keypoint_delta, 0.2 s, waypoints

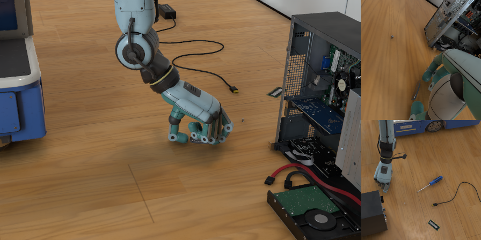R 57 572 954, 3 100 1, 99 -3 -12, 29, tips 19 23 128, 20 88 129, 7 52 89, -12 47 79, -26 46 71. Camera 573, 1 47 88, 100 -3 0

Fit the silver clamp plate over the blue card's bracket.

R501501501495499500504499499t500500500i500500500m500500500r500500500l500500500
